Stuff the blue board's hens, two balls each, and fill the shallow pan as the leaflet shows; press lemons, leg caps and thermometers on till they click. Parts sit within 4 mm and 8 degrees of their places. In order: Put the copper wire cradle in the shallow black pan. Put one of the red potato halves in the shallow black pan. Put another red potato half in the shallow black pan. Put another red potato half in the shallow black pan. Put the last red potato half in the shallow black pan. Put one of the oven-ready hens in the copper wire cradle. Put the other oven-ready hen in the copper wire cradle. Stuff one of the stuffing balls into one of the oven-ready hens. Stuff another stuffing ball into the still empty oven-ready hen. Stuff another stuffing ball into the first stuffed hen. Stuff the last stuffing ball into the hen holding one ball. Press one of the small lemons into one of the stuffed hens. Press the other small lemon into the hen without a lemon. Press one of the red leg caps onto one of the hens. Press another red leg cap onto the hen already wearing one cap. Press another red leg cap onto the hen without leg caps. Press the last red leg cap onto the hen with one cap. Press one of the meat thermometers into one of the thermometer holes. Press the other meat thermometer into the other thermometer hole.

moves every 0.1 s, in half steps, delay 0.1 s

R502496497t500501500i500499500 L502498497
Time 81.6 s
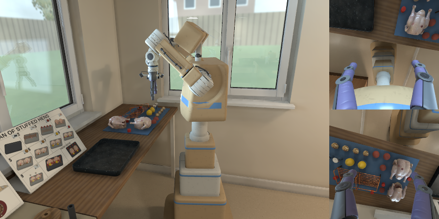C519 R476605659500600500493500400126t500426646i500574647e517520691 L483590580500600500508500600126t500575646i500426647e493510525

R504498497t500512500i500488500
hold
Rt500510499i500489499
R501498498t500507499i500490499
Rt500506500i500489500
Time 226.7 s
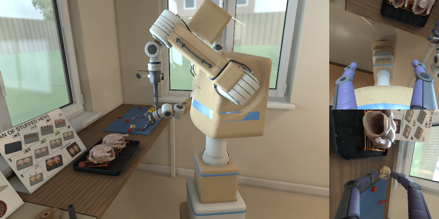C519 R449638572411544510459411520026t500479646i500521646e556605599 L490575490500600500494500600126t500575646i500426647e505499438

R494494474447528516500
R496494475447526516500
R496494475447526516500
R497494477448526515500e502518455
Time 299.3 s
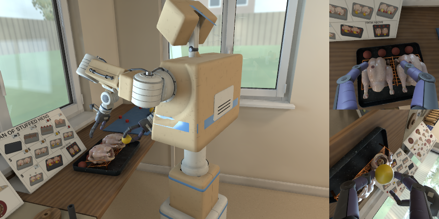C519 R448633516419552474468423445038t500473645i500528646e548596575 L404626519452586520531495595076t500547646i500454647e431534462

L475526470497494510500e492534498
L488510484499496506500e494524494
Le497516501
hold
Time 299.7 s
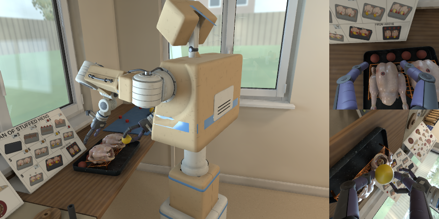C519 R448633516419552474468423445038t500473645i500528646e548597575 L400630515448584517528499596076t500547646i500454647e430538461

hold
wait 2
L502496497
L503494495
hold
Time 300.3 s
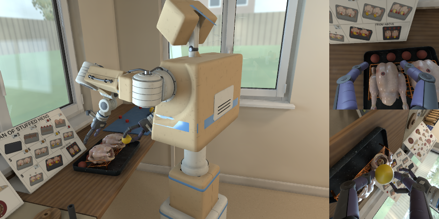C519 R449633516419552473468423445038t500473645i500528646e548596575 L400630515448584517528499596076t500547646i500454647e430538461

hold
hold
L507518499
L515540502498500499500i500501500
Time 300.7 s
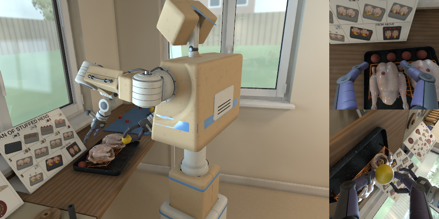C519 R449633516419552473468423445038t500473645i500528646e548596575 L401632515448584516528499596076t500547646i500454647e430539462

L520554502t500496500i500506500
L521558500t500497500i500503500e510556510
L519548499t500492500i500511499e507550504
L515532497t500499500i500499500
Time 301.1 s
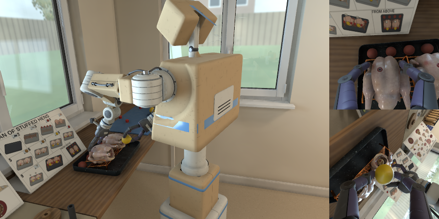C519 R449633516419552473468423445038t500473645i500528646e548597575 L404644516448584516528500596067t500543646i500459647e432550464

L509514496t500501500
hold
L503502495i500497500
Lt500495500i500507500
Lt500481498i500526495
Lt500469493i500543487
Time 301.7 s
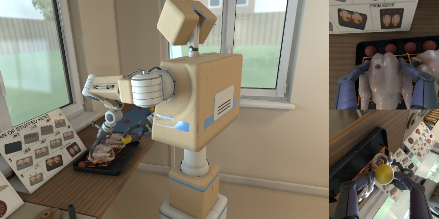C519 R449633516419552473468423445038t500473645i500528646e548596575 L405646516448584516528499596068t500544646i500459647e433551464

Lt500465491i500547483
Lt500464490i500547482
L505502496t500465490i500547482
Lt500465491
Li500548482
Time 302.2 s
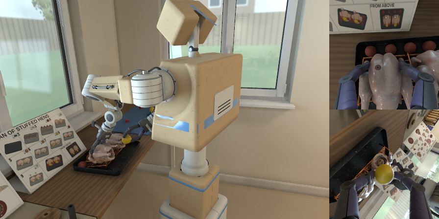C519 R449633516419552473468423445038t500473645i500528646e548596575 L405645516448584516528499596064t500541646i500461646e433551464

hold
R500500496t500528489i500459482
R495512488t500529488i500458481
R487526479i500458480
R480540470t500530487
R473550467499498502500
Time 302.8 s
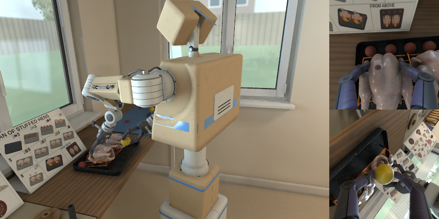C519 R446637514419552473468423445038t500473645i500528646e546599570 L405645516448584516528499596064t500541646i500461646e433551464

R465546472
R463536484
R464524494
R469508501
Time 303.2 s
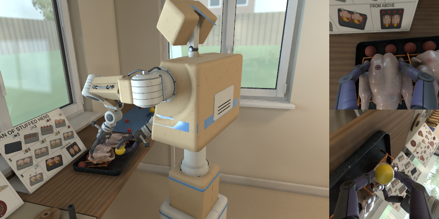C519 R438647509419551472470422445038t500473645i500528646e540601562 L405645516448584516528499596064t500541646i500461646e433551464

R475502504
R478502506
R482500504
R489500503 L507502495
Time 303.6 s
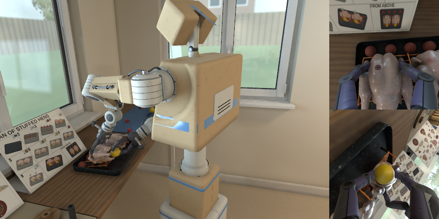C519 R432648510419551472470422445040t500473645i500529646e536600560 L405645516448584516528499596064t500541646i500461646e433551464

R492500502 L510500494
R492498502 L513500493
R488498505 L516500493
R485500506500502500500 L517500494
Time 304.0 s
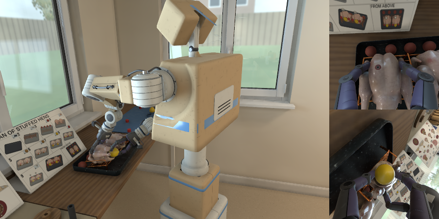C519 R431648510419551472470422445040t500473645i500530646e535600560 L405645516447583516528499596064t500542646i500461646e433551464

L517500494
Rt500529488i500455478 L517500494499502497500
R494496503 L514500496
R499496502 L509502496
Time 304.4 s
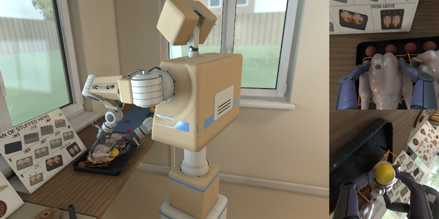C519 R431648510419551471470422445040t500473645i500530646e535600560 L405645516447583516528499596064t500542646i500461646e433551464

R502496501 L506502497
R504496500 L504502497
R505496498
hold
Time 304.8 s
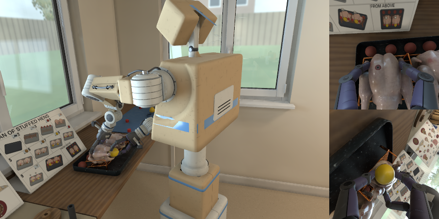C519 R432648510419551472470422445040t500473645i500529646e536600560 L405645516447584516528499596064t500541646i500461646e433551464

hold
Rt500516495i500475492
Rt500501500i500499500
Rt500501500
Rt500501500i500499500
Rt500501500
R504498497t500502500i500496500
R506496497
R510496499i500496499
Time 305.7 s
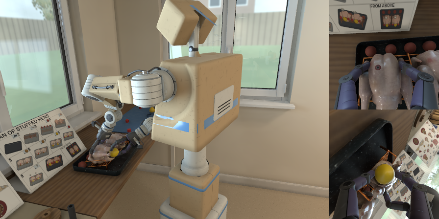C519 R432648510419551472469422446045t500470646i500531647e536601560 L405645516448584516528499596064t500541646i500461646e432551464

R513496498
R514496496
R513496498
Rt500502500i500496500
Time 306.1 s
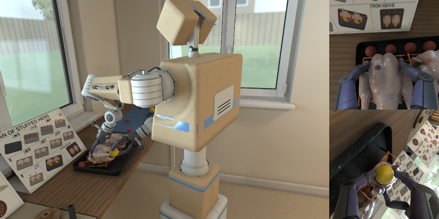C519 R434648509419551472469422445041t500472646i500530646e538601561 L405645516448584516528499596064t500541646i500461646e433551464

Rt500498500i500499500
R501496498
hold
Rt500493500i500506500 Lt500482497i500526494
Rt500494500 Lt500501500i500501500
Lt500502500i500498500
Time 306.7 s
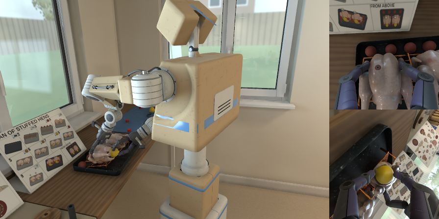C519 R435648509419551472469422445048t500467646i500531646e538601561 L405645516448584516528499596065t500542646i500461646e433551464

Lt500503500i500498500
Lt500501500
hold
L501492498t500503500i500494500
L498478499t500504501i500494501
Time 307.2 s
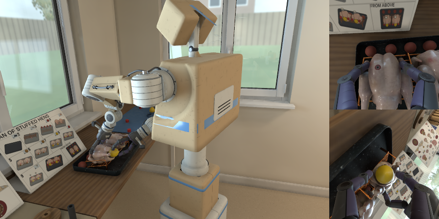C519 R435648509419551472469422446054t500465646i500535646e538601561 L405646516448584516528499596069t500545646i500459646e433551464

R512494495t500499500i500501500e501496507 L491456500i500493501
R532490492 L484438500500498500500t500500501i500498500
R546474503t500498500i500502500 L486438501499498502500t500498500
R552452522498502499500 L487448502i500501500
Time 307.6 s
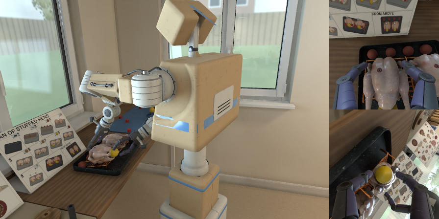C519 R439646509419551472469422445055t500464646i500535646e542601564 L402636516448584516528499596078t500548647i500453647e431544463

R548448550490512501500 L493466501i500501500
R540462575477526503500 L498484499500498500500
R536478591468538505500t500499500i500501500 L501492498
R534488599463546505500e573504518
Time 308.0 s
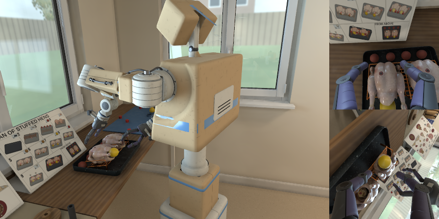C519 R448637521415548478463416459057t500463646i500537646e556601573 L401630516447583515527500596076t500546646i500454647e430541462

R533496601460550505500e568504510
R530498599460550505500e559506501
R531496600460552505500e554506498
R530496599462552506500e545502498
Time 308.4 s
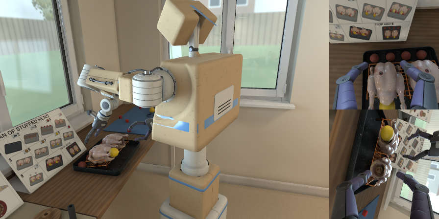C519 R455636544409542497458409500059t500462646i500537646e570601574 L401630517447583515527500596076t500546646i500454647e430541462

R530498599462552506500
R529496596460552505500
R531496597460552505500
R529494596463550505500
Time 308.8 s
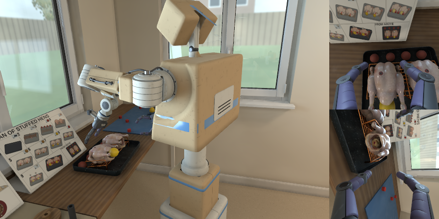C519 R461636564410540517468413537059t500462646i500537646e576601574 L401630517447583515527500596076t500546646i500454647e430541462

R527494595463550505500
R526494597460550505500e507490513
R528496598460550505500e502486517
R528494598461550504500
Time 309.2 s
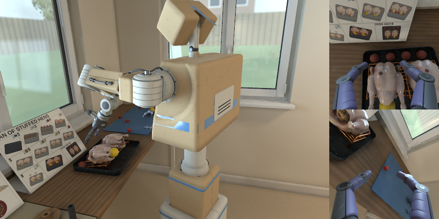C519 R468636589420546539495431572059t500462646i500537646e581599576 L401630517447583515527500596076t500546646i500454647e430541462

R529492596461550504500
R527492595461550504500
R525492599461550504500
R525492599461550504500
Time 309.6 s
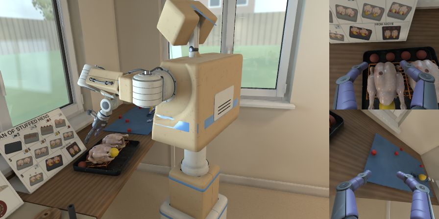C519 R474635611436558550527455585059t500462646i500537646e579597578 L401630517447583515527500596076t500546646i500454647e430541462

R528492598461548504500e451504502
R529492596461548504500e437498506
R528492598460550503500e422492509
R526492593461546504500e418480516
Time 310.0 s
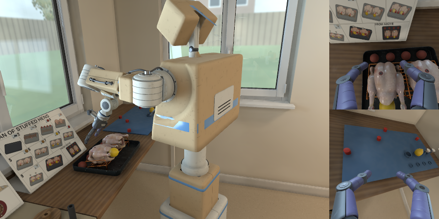C519 R480635634453571552559482578059t500462646i500537646e567597579 L401630517447583515527500596076t500546646i500454647e430541462

R522492576469538503500e428468522
R517492555476530502500e446466523
R512492532486520501500
R506494510
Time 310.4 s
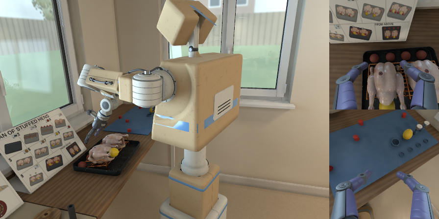C519 R485635650464581546578500562059t500462646i500537646e556592583 L401630517447583515527500596076t500546646i500454647e430541462

hold
hold
hold
hold
